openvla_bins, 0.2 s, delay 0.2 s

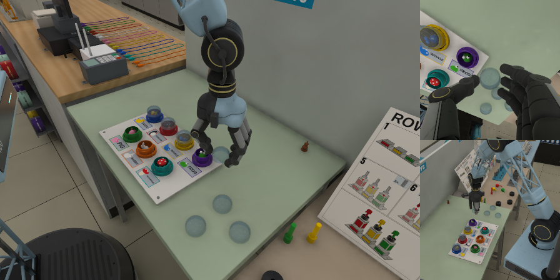R 29 27 663, 1 77 64, 95 19 -25, 43, tips 0 -34 175, 30 29 178, 0 33 178, -30 29 178. Base. Camera 548, 2 -76 -65

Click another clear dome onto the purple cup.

116 124 140 128 128 128 48 128 128 128 128 128 128 128 128 128 128 128 128 128 128 128
